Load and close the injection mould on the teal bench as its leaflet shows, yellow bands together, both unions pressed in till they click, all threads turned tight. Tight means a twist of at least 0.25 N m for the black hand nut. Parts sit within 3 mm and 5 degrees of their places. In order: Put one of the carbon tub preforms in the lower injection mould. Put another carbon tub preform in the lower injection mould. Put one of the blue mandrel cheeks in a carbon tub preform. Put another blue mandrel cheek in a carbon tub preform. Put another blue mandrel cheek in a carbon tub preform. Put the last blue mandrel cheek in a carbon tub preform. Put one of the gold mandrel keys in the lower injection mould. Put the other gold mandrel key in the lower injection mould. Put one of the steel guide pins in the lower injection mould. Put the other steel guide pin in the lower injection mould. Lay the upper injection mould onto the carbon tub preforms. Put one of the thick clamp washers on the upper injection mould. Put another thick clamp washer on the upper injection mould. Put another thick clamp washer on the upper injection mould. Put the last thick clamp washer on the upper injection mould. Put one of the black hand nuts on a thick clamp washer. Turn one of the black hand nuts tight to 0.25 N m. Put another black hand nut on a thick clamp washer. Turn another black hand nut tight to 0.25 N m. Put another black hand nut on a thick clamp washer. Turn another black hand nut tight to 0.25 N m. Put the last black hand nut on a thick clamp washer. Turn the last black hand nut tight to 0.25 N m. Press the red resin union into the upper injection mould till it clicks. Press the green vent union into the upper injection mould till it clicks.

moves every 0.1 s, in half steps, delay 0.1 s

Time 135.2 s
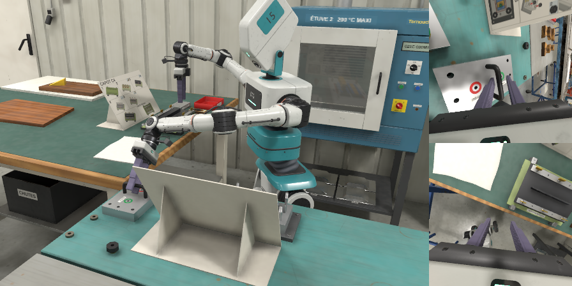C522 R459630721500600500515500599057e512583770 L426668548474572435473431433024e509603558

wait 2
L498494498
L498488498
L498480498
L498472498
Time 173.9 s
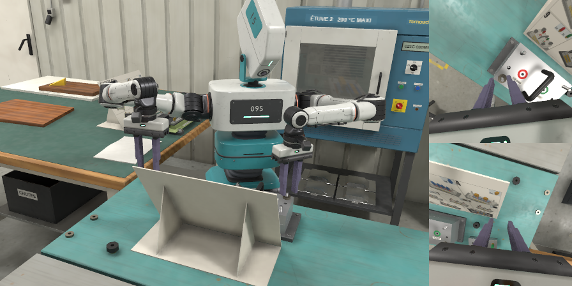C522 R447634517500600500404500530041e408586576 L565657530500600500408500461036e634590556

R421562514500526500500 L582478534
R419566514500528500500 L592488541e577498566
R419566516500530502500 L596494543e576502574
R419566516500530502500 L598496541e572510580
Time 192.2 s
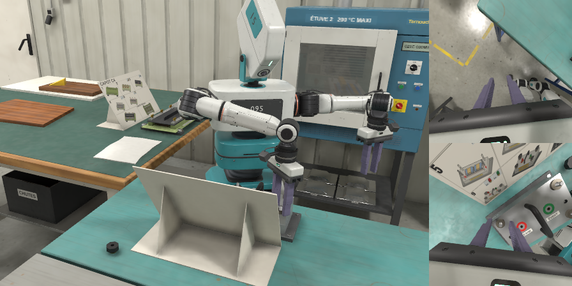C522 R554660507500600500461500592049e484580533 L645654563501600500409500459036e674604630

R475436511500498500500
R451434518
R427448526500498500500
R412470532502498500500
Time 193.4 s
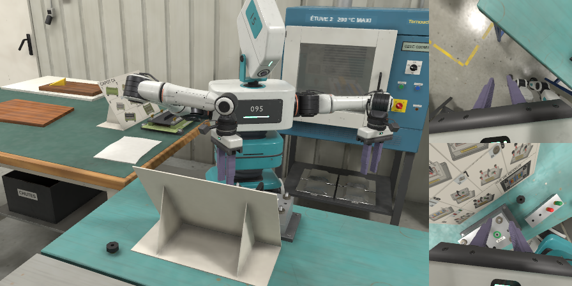C522 R507646524501600499456501590049e436574549 L645654563500600500409500459036e674604630

R418552530502496502500
R431568525e446540539
R451578518
R469580511500498502500
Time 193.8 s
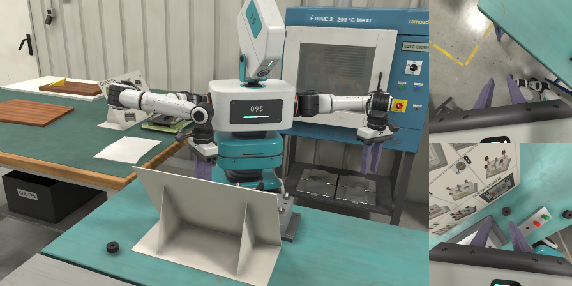C522 R490658530501600500454501589049e420583559 L645654563500600500409500459036e674604630

R484570507
R492550504
R498530502
R500512500
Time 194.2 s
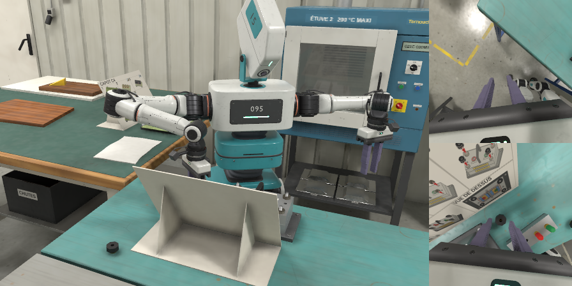C522 R485672532500600500453500589049e417590560 L645654563500600500409500459036e674604630

hold
hold
R500518498
R500536498
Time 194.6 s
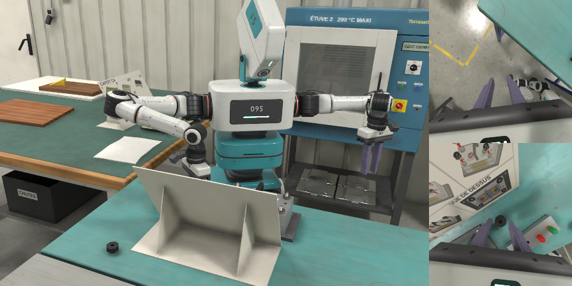C522 R485674532500600500454500589049e417590560 L645654563501600500409500459036e674604630

R500536500
R500526500
R500514502
hold
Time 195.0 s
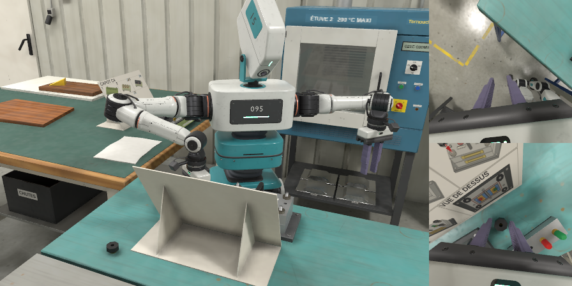C522 R485681532500600500454500589049e418593558 L645654563501600500409500459036e674604630

R500500500
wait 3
R500500500500500500473
hold
hold
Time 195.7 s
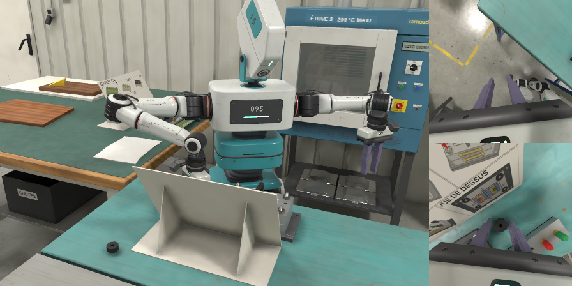C522 R485681532500600500454500589049e418593558 L645654563501600500409500459036e674604630

hold
hold
hold
R500492500500496500500e500490502
R500478500500490500500
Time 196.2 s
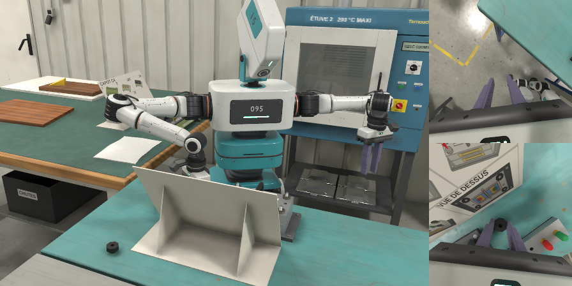C522 R485681532500600500454500589034e418593558 L645654563501600500409500459036e674604630

R502460500500476500500
R506446498500460500500
R510440496500444500500
R516438495502432500500
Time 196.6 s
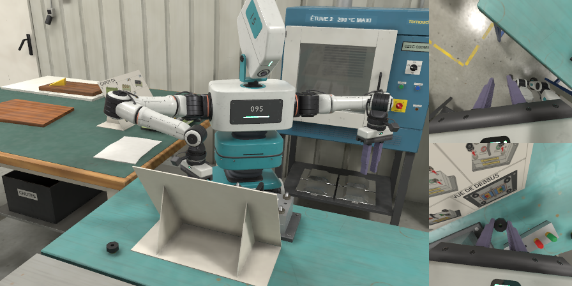C522 R486673532500600499438501579034e417590560 L645654563501600500409500459036e674604630

R522442491502426502500e519470487
R531450489500424502500e525470481
R537458488500424500500e529476477
R543464488500424500500e533480472
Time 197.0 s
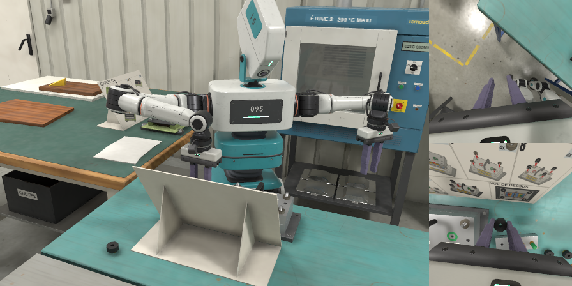C522 R490661530500600500407500536034e421584557 L645654563501600500409500459036e674604630

R549470484500424500500e540482468
R553476483500424500500e544484466
R557482483500426500500
R561484481500432500500
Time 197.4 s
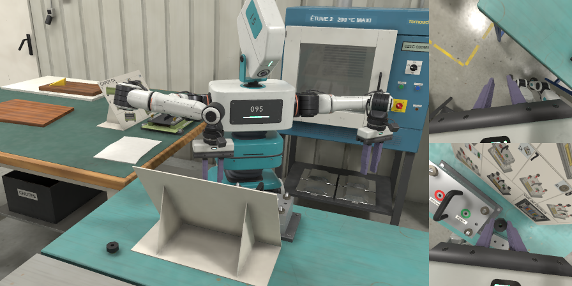C522 R501654527500600500402500479034e430580550 L645654563501600500409500459036e674604630

R555494483500446498500
R541508488500464498500
R522512493498480498500
R508506496498492500500
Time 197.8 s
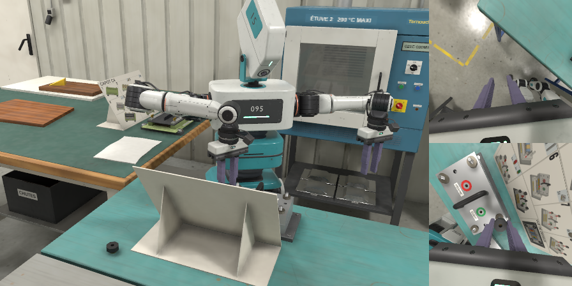C522 R512653524500600501419500441034e440580543 L645654563501600500409500459036e674604630

hold
hold
hold
hold
R500504500
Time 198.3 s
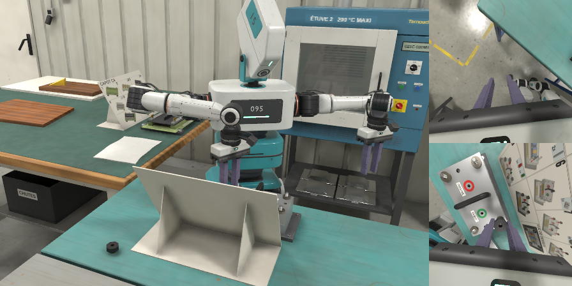C522 R513654523500600500421500438034e441580543 L645654563501600500409500459036e674604630

R500508500500500498500
R500514500
R500518500
R500514500
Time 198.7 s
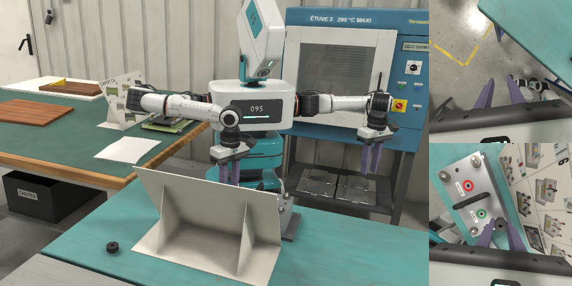C522 R513656523501600500421500438034e440581542 L645654563501600500409500459036e674604630

hold
R500502500
hold
R500502500500508500500
R500502500500548500500e502486504
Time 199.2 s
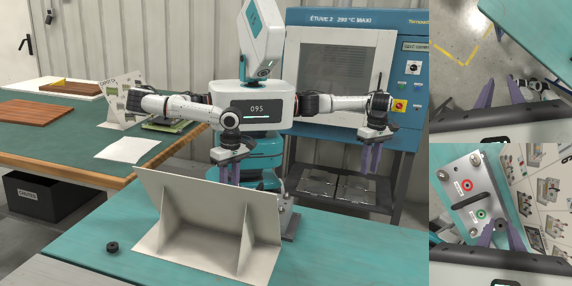C522 R513657523500600500421500438034e440582542 L645654563501600500409500459036e674604630

R500502500500592500500
R500502500500612500500
R500502500500616500500e504482504
R500502500500616500500
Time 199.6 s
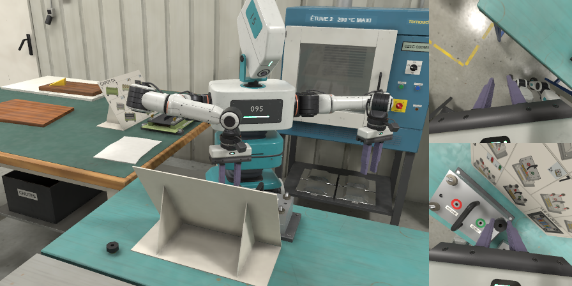C522 R513657523500600500400500491034e441580543 L645654563501600500409500459036e674604630

R500502500500616500500e506480506
R500500500500616500500
R500500500500616500500
R500500500500614498500e508480506
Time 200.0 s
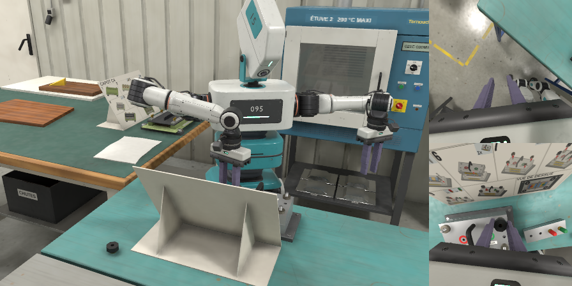C522 R513657523500600500429500571034e442575544 L645654563501600500409500459036e674604630

R500500500500614500500
R500500500500616500500e508476508
R500500500500616498500
R500500500500614500500e510476508
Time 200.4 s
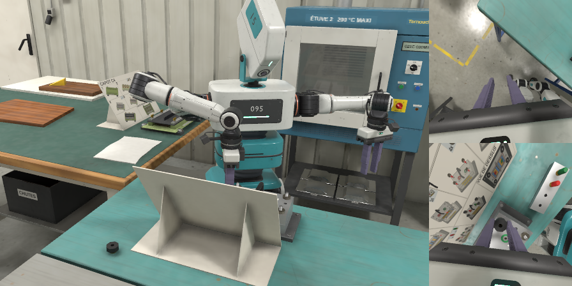C522 R513657523500600500508500600034e444571546 L645654563501600500409500459036e674604630

R500500500500616498500
R500500500500616498500e511474511
R500500500500614500500
R500500500500616500500
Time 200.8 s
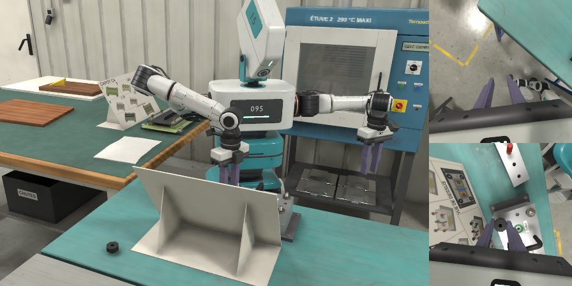C522 R513657523500600500582500558034e446565547 L645654563501600500409500459036e674604630

R500500500500616500500e506492504
R500500500500616500500e500502500
R500500498500616498500e500502500
R500500498500616500500e500498500
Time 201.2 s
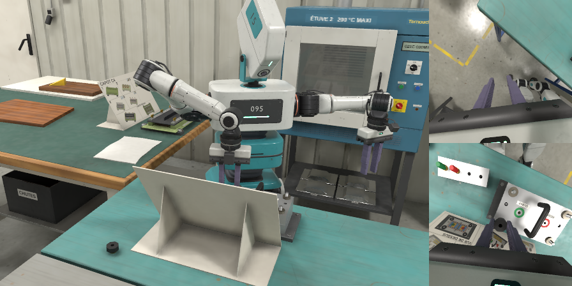C522 R513657523500600500597500475034e448563549 L645654563501600500409500459036e674604630

R500500498500614498500e500500500
R500500498500614498500
R500500498500608500500
R500500498500568500500
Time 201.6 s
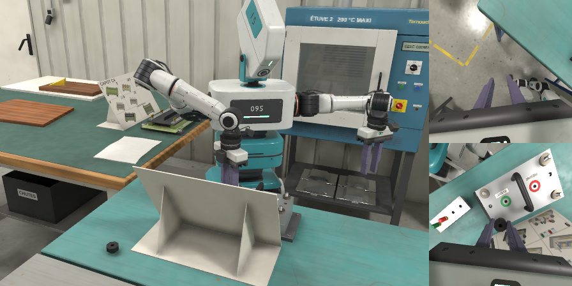C522 R513657523500600500543500410034e448561549 L645654563501600500409500459036e674604630

R500500498500524498500
hold
hold
R500500500500500500512
hold
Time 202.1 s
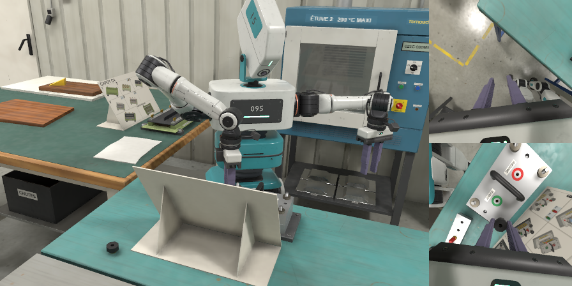C522 R513657523501600500514500401034e449559550 L645654563500600500409500459036e674604630

hold
hold
R500500500500474500500
R500500500500430500500
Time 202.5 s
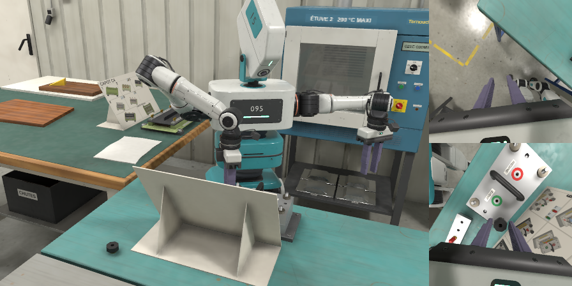C522 R513657523500600500514500401046e450559550 L645654563501600500409500459036e674604630

R500500500500398500500
R500500500500388500500
R500500500500386500500e488524491
R500500500500386500500
